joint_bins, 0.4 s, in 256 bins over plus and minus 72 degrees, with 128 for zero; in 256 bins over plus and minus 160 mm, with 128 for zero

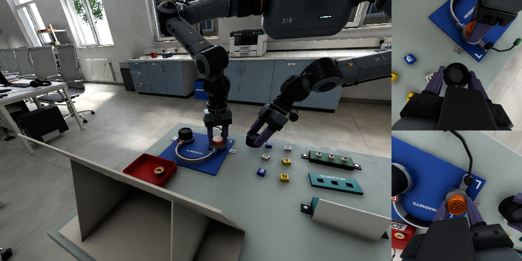R joints 80 53 -110 102 -64 -11 -64, 428 -305 42, 0 0 -100, -37 93 0, 44. L joints 53 10 -86 89 -44 -33 72, 410 -170 51, 20 -54 -82, -94 -35 0, 58. Torso joints 482. Base. Camera 992 -205 412, -83 -27 -49, -26 96 -8

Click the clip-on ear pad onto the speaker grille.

125 128 132 128 126 127 158 97 128 128 128 128 128 128 128 130 128 128 128 128
